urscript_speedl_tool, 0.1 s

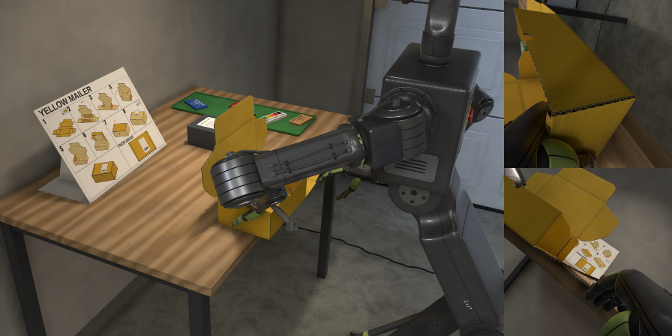R 262 887 1494, -72 69 5, -69 -72 5, 72, tips 15 3 125, 21 91 125, 4 90 126, -13 91 122, -27 93 108. L -31 829 1208, -68 73 12, -37 -19 -91, 4, tips 12 -48 123, 21 -67 124, 4 -66 123, -13 -65 121, -28 -68 109. Base. Camera 1655, 1 48 88, 100 -1 0

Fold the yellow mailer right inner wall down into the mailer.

speedl(in_tool([-0.027, 0.104, -0.051, 0.12, 0.35, -0.52]), a=5) # right
rq_move(63) # right
set_thumb([0.000, 0.000, 0.000]) # right
set_index([0.000, 0.000, 0.000]) # right
set_middle([0.001, 0.005, -0.010]) # right
set_ring([0.000, 0.000, 0.000]) # right
set_little([0.000, 0.000, 0.000]) # right
speedl(in_tool([0.002, -0.001, 0.005, -0.02, 0.01, 0.01]), a=5) # left
rq_move(255) # left
set_thumb([0.000, 0.000, 0.000]) # left
set_index([0.000, 0.000, 0.000]) # left
set_middle([0.000, 0.000, 0.000]) # left
set_ring([0.000, 0.000, 0.000]) # left
set_little([0.000, 0.000, 0.000]) # left
set_base([0.000, 0.000, 0.00])
